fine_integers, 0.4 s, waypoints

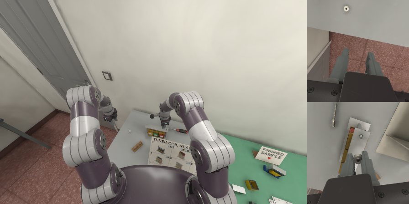R 466 -40 193, 0 0 -100, -95 -31 0, 17. L 458 345 222, 0 0 -100, -97 23 0, 36. Base. Camera 35 11 905, 69 4 -72, 6 -100 0
46630,-4040,19293,25352,-18465,7,1676,45785,34482,22200,19454,-24612,-15,3573,0,0,0

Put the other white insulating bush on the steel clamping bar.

46444,-4253,19493,25384,-18494,38,0,45574,34337,22306,19531,-24649,-36,3573,-143,-58,-1
